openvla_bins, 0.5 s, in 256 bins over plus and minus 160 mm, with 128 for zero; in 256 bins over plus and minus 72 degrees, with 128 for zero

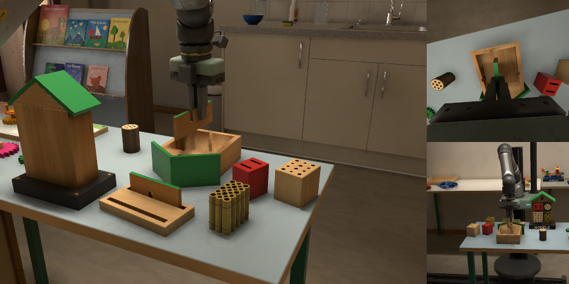R -32 -64 875, 3 92 39, 84 19 -51, 7. Camera 376, 0 -93 -36

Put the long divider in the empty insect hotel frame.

132 133 141 128 119 124 1
